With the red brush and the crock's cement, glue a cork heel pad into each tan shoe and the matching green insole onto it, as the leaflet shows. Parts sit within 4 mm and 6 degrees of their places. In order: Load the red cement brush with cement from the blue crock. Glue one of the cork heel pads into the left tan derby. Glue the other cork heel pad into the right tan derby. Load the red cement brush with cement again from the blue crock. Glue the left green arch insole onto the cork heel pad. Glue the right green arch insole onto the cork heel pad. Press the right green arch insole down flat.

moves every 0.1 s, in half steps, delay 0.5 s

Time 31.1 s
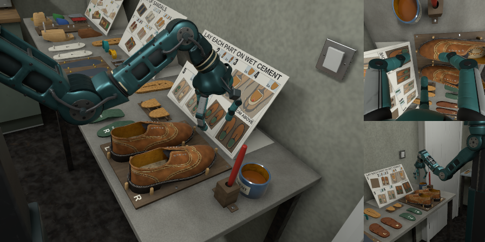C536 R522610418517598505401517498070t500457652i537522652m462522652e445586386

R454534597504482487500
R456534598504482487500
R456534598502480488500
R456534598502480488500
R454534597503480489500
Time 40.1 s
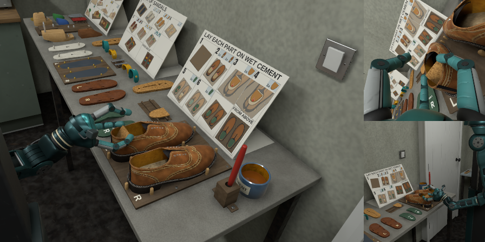C536 R466625417585515551488599492063t500456653i533519652m468519651e379604339

Ri503502501m496502501
Ri504502501m496502501
Ri503502501m497502501
Ri503502501
R500492500i502501500
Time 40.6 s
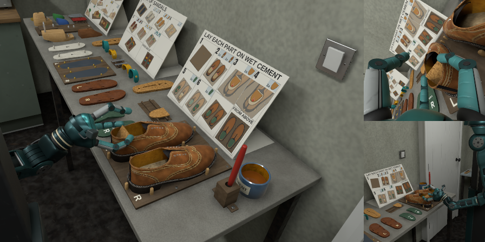C536 R466625417585515551488599492067t500455653i535520651m465520651e379604339

R500482500t500501500i499500500m501500500
R501470502498500506500
R503462505495502511500
R503464509490502518500
R502474515486502527500
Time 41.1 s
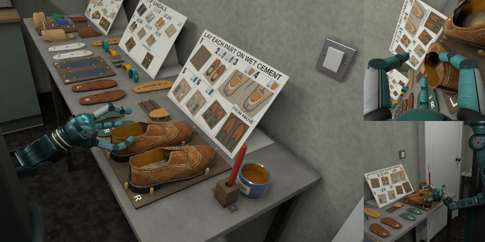C536 R466625417585515551488599492074t500455653i539523653m461522653e379604339

R501484517483500530500
R501488519483500528500
R503490518486500527500
R503490518486500525500
R504490516486500525500
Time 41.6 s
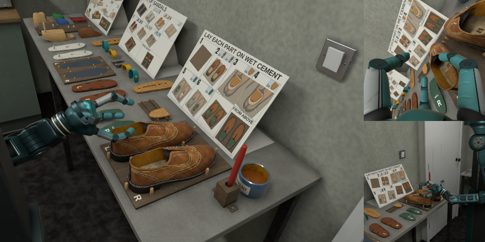C536 R466617419582532547472595484072t500456653i538522653m462522653e378603336

R503492518486500527500
R503492518483500530500
R502492521480500534500
R501492523480498534500
R505494526481498534500
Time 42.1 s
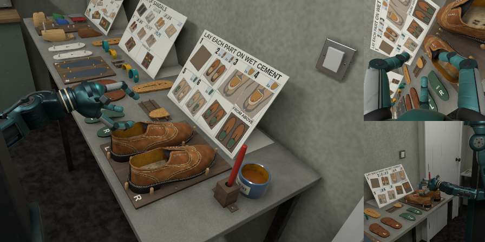C536 R467615423573554543453584474072t500456653i538522653m462522653e381605339

R510498530483500530500
R517506541484500525500
R529520557489498517500
R543530571
R553538581497500503500
